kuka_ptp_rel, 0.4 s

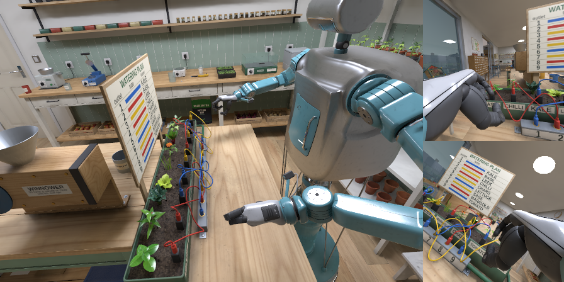R joints -27 61 11 125 30 -14 38, 445 -329 174, 54 30 -78, 80 10 59, 12, tips 17 28 106, 17 66 108, 7 44 74. L joints -28 70 -1 130 -28 -35 133, 443 334 170, 63 -43 -65, -76 -50 -41, 12, tips 17 -28 106, 17 -66 108, 6 -44 74. Torso joints 380. Base. Camera 481 696 652, 1 -84 -54, -100 3 -7

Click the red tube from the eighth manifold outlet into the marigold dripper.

END
